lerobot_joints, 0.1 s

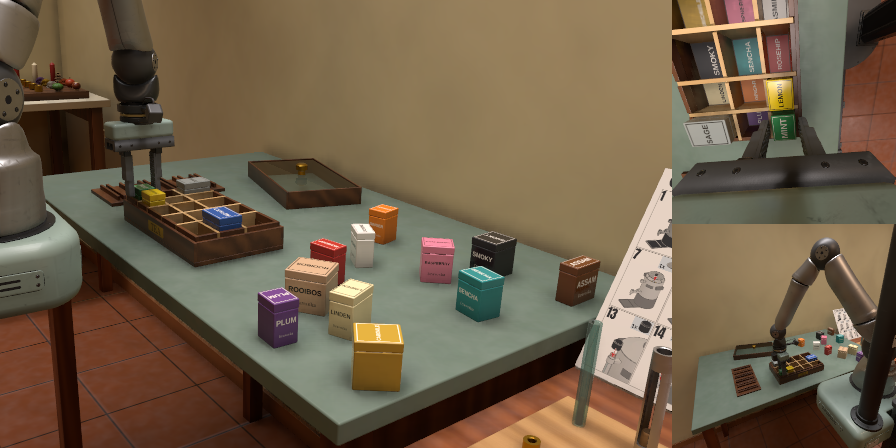R joints -38 29 5 125 -10 29 139, 345 267 67, 1 -5 -100, -100 -4 0, 38. Torso joints 531. Base. Camera -101 -936 411, 56 77 -31, 81 -58 4
{"j1.pos": -38.1, "j2.pos": 28.9, "j3.pos": 5.0, "j4.pos": 124.6, "j5.pos": -9.7, "j6.pos": 28.6, "j7.pos": 138.7, "grip.pos": 34, "t1.pos": 530.5, "forward.pos": 0.0, "left.pos": 0.0, "turn_left.pos": 0.0}

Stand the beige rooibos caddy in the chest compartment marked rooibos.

{"j1.pos": -34.9, "j2.pos": 26.4, "j3.pos": 7.1, "j4.pos": 125.8, "j5.pos": -7.2, "j6.pos": 28.0, "j7.pos": 135.8, "grip.pos": 34, "t1.pos": 530.6, "forward.pos": 0.0, "left.pos": -0.1, "turn_left.pos": 0.0}
